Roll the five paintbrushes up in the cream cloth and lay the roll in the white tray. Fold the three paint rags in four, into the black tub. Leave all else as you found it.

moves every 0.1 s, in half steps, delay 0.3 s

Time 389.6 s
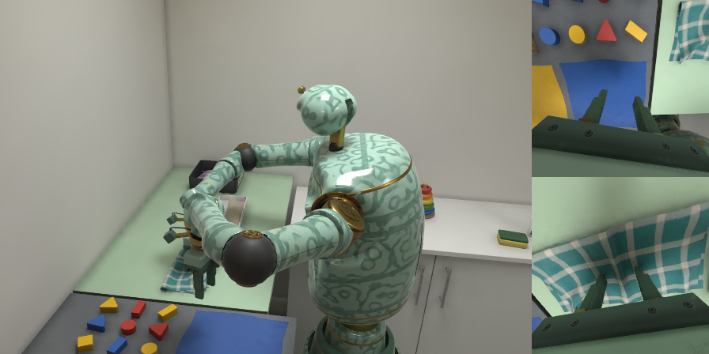C524 R452718563500600500518500598050e486651625 L467687491500600499539501592046e496619425

R500506500500500500495
hold
R499508498500500500496
hold
R501508497500500500495
R501506497
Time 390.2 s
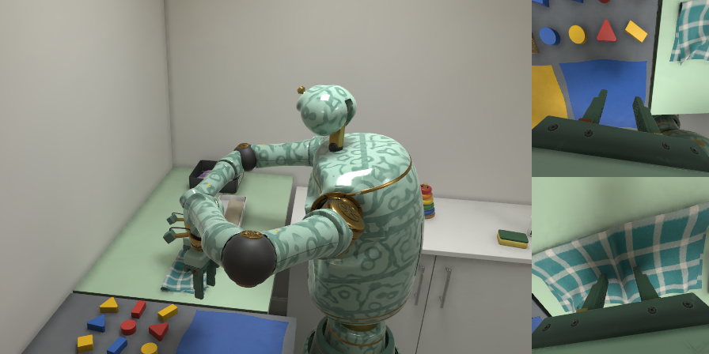C524 R452718563500600500518500598045e486651625 L467687491500600499539501592046e496619425

R501506497500500500496
R501508497
R501508497500500500496
hold
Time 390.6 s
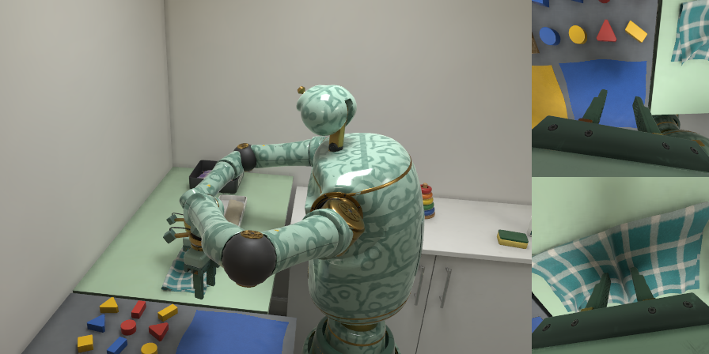C524 R452718562500600500518500598037e485651624 L467687491500600499539501592046e496619425

R501506497500500500495
R501506496
R501508496499500498496
hold
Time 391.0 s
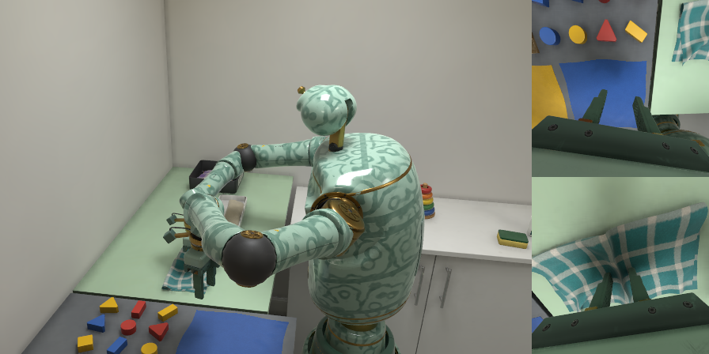C524 R452718562500600500519500598029e485651624 L467687491500600499539501592046e496619425

R501508497500500500496
R501506497
R501506497500500500495
R501508496
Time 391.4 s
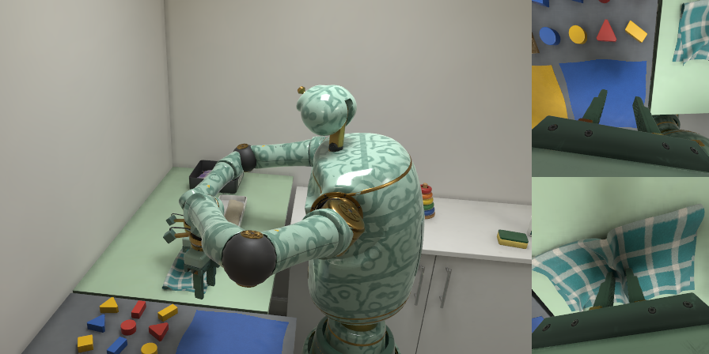C524 R451718561500600500519500598021e485651623 L467687491500600499539501592046e496619425

R501508497500500500496
R501508497
R501506497500500500497
hold
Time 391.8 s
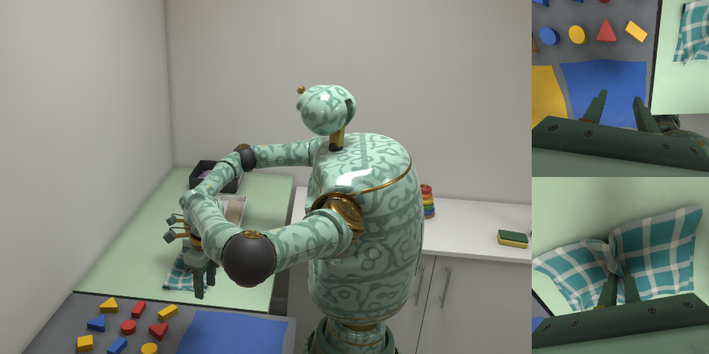C524 R451718561500600500519500598013e485651623 L467687491500600499539501592046e496619425

R499508498
R499508496
hold
R501506497
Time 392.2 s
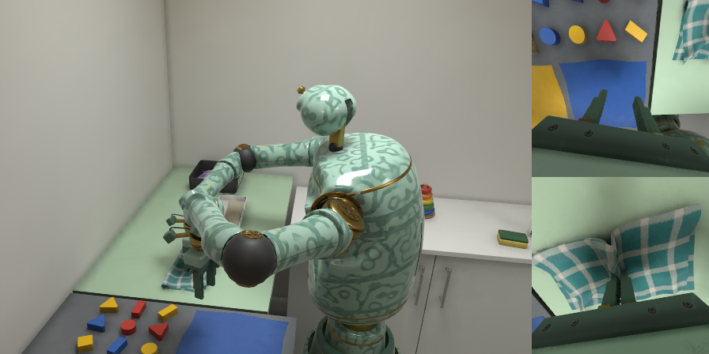C524 R451718560500600500519500598004e485651622 L467687491500600499539501592046e496619425

hold
hold
hold
hold
hold
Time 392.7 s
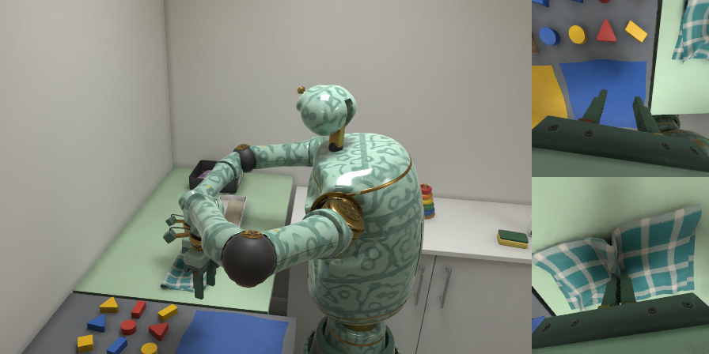C524 R451718560500600500519500598004e485651622 L467687491500600499539501592046e496619425

hold
R500502500500500500497
R502506499
R502506499499498498500
hold
R502504499
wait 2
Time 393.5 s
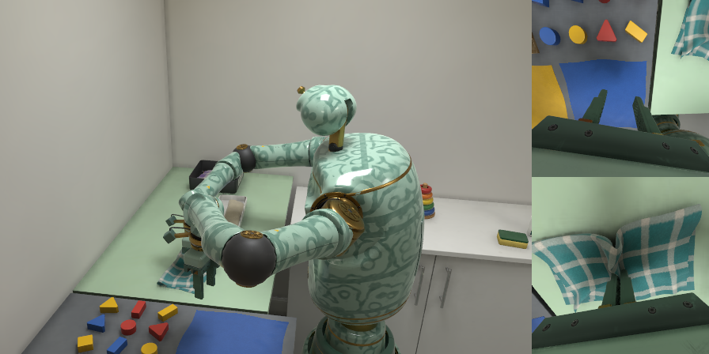C524 R451718560500600500519500598003e485651622 L467687491500600499539501592046e496619425

R502498499
R502490499
R500478500
R501468502500502500500
R503458501
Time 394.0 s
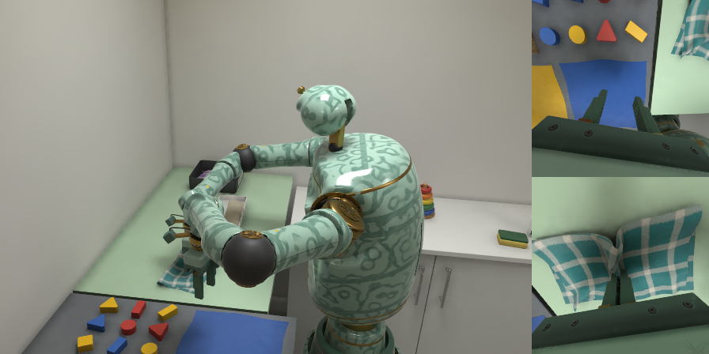C524 R451718560500600500518500598003e485651622 L467687491500600499539501592046e496619425

R503452501
R502450499
R500452500
R500456500
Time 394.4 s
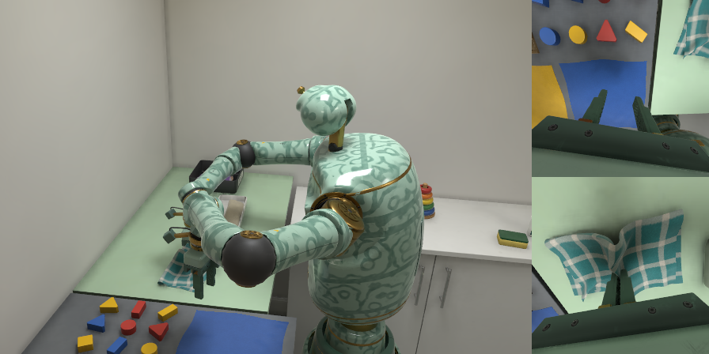C524 R451711560500600500519500598003e485647623 L467687491500600499539501592046e496619425

R500462500
R502472499
R502482499
R500490500
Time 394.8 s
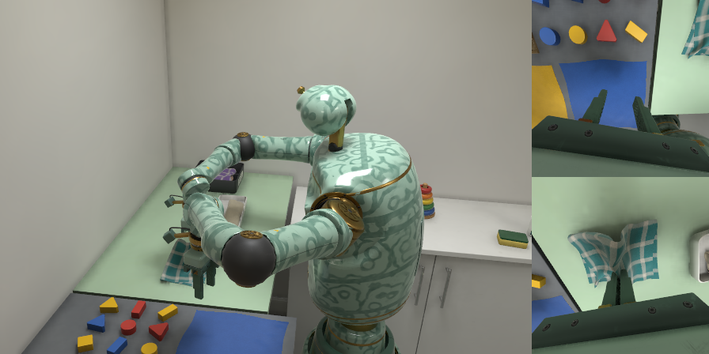C524 R451701560500600500519500598003e484641624 L467687491500600499539501592046e496619425

hold
hold
hold
R503492501
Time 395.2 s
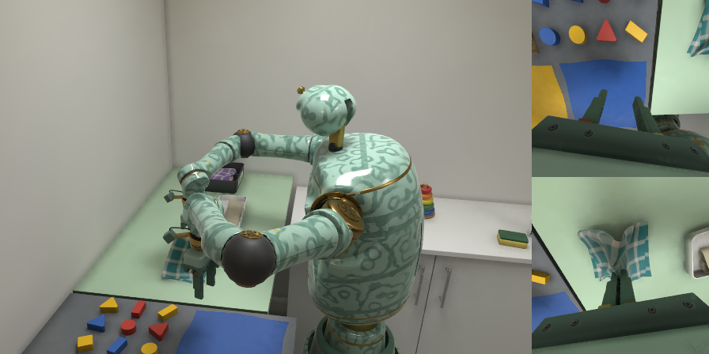C524 R451698560501600500519500598003e484638624 L467687491500600499539501592046e496619425

R503482501
R501470502
R501462504503500501500
R502450506
R502444508
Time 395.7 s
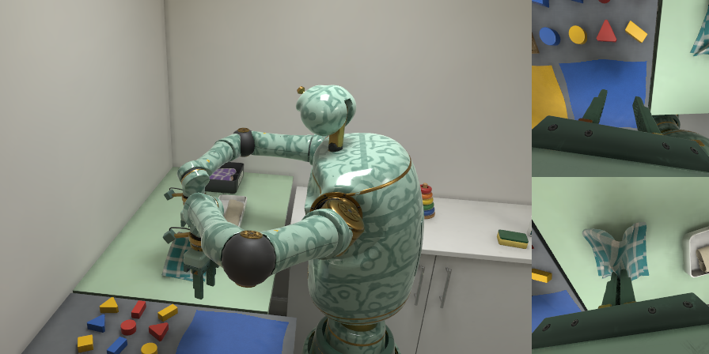C524 R451695560500600500519500598003e484637624 L467687491500600499539501592046e496619425

R502438514
R501436523
R499442544502498499500
R500450567506496498500
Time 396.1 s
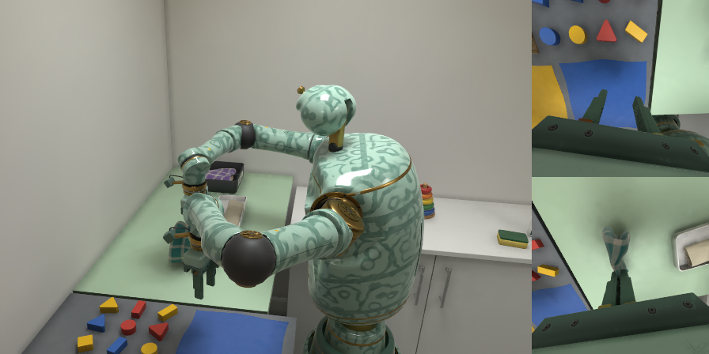C524 R451685561500600501519500598003e484631625 L467687491500600499539501592046e496619425

R502462585508496498500
R501468596508496500500
R502474600508494500500
R502474600508494498500
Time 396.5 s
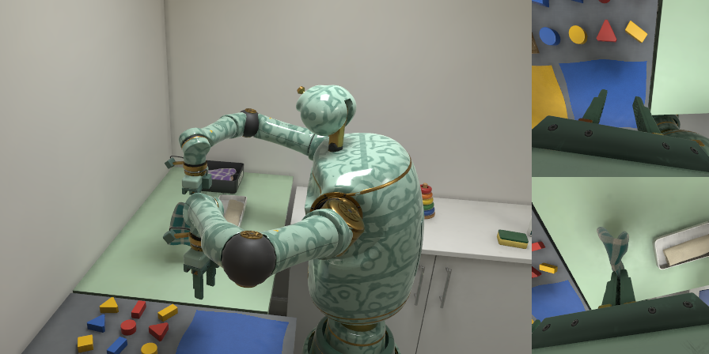C524 R451673572500600503517497599003e487623631 L467687491500600499539501592046e496619425

R500476601508494498500
R498478601508496498500
R499484603510498499500
R499488603513500500500
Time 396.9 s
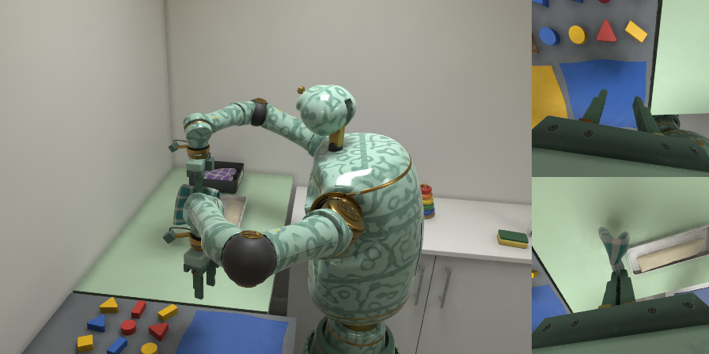C524 R451667595500600508512492599003e497616646 L467687491500600499539501592046e496619425

R501492604515500500500
R501496604514500498500
R499496605514500498500
R498498606514500498500
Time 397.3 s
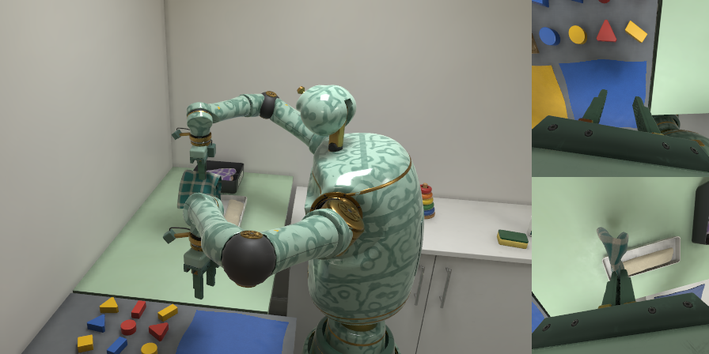C524 R451665614501599514512486598003e503613653 L467687491500600499539501592046e496619425

R499496605515500500500
R499496605515500500500
R499496605514500498500
R499496605514500498500
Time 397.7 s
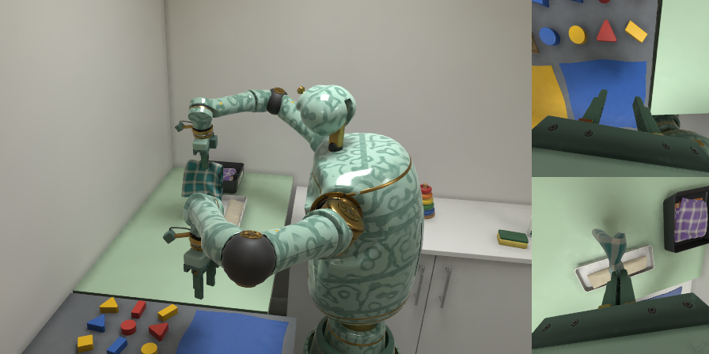C524 R451665636502597523511477597003e511611660 L467687491500600499539501592046e496619425

R499496603515500500500
R499496605515500500500
R500496607515500500500
R499496605515500500500
